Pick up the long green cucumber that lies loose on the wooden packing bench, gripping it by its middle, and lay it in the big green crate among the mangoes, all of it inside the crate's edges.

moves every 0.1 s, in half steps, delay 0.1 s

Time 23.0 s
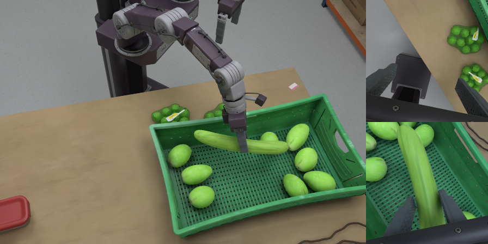C555 R563756408529591470488472405045e502694478 L549723504500600500449500414110e528678560

hold
hold
R497496503
hold
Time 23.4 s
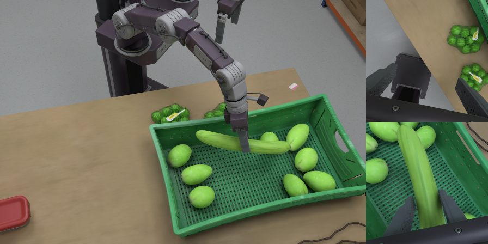C555 R563757408530591470488472405045e502694478 L549723504500600500449500414110e528678560

hold
R517522508
R534552514
R535582515501500501500
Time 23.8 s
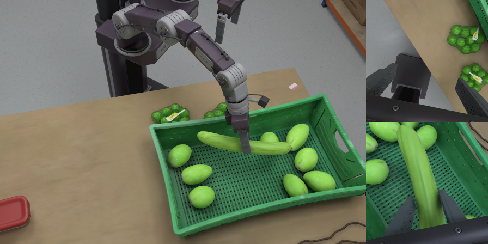C555 R567763409530591470488472405045e505698478 L549723505500600500449500414110e528678560

R527594513
R513596507
R503588506
R497568506
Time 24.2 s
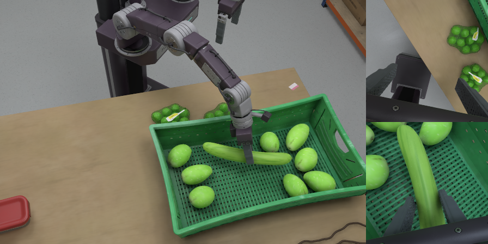C555 R571783410529591471488473404045e508706476 L549723504500600500449500414110e528678560

R497548506
R496526504
R497510503
R497500503
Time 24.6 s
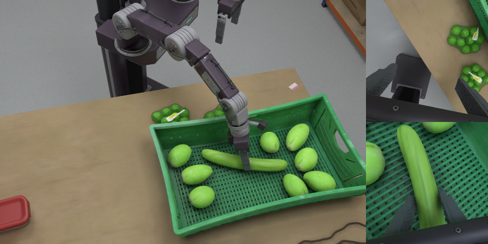C555 R570791410529591471488473404045e509709475 L549723504500600500449500414110e528678561

R499496504
hold
R499496504499500501500
hold
hold
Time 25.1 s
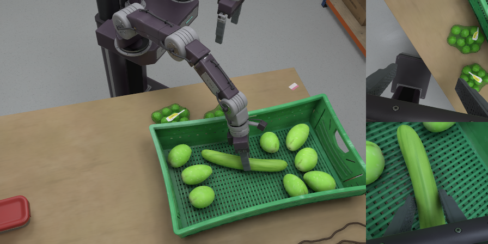C555 R570791410529591470488473405045e509709475 L549723504500600500449500414110e528678560

hold
R497498503500500500540
R497498503500500500540
R497498503500500500540
R500498503500500500536
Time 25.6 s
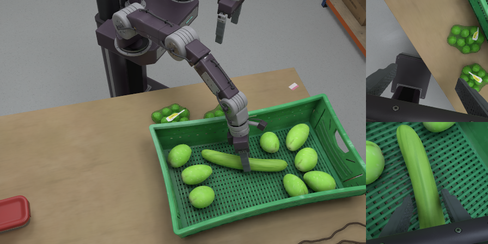C555 R570791410529591470488472405069e509709475 L549723505500600500449500414110e528678560

R500498503
hold
R494484509
R487458516
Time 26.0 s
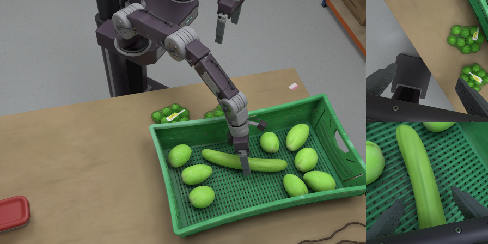C555 R570791410529591470488473405090e509710475 L549723504500600500449500414110e528678560

R478430526
R471408533
R466398534
R465398536
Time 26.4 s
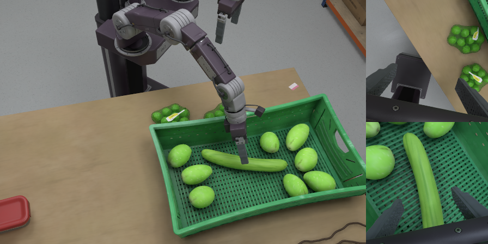C555 R565773416530590469488472405090e503692481 L549723505500600500449500414110e528678560

R471412533
R478432526
R486456517
hold
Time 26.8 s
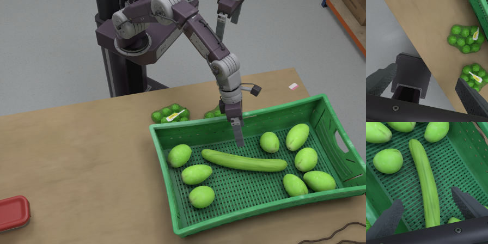C555 R560759421529591470488472405090e498682487 L549723505500600500449500414110e528678560

hold
hold
hold
R499496504
hold
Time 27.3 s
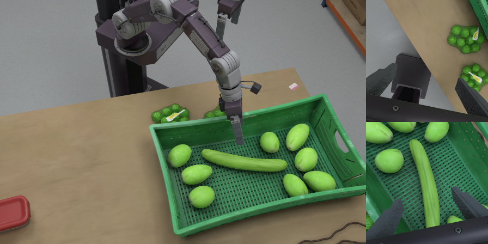C555 R560759421529591470488473405090e498682487 L549723504500600500449500414110e528678560

hold
hold
hold
hold
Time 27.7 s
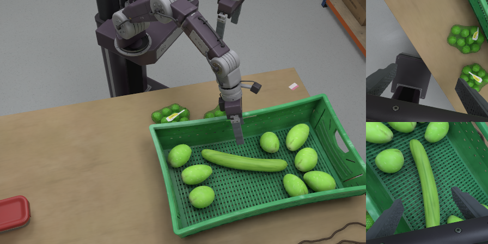C555 R560759421529591470488473405090e498681487 L549723505500600500449500414110e528678560

hold
hold
hold
hold
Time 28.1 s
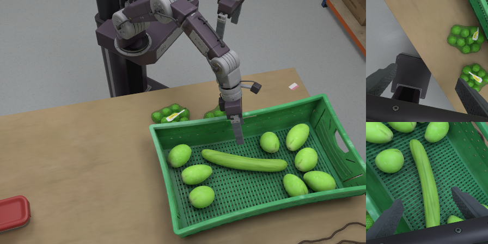C555 R560759421529591470488473405090e498681487 L549723505500600500449500414110e528678560

done
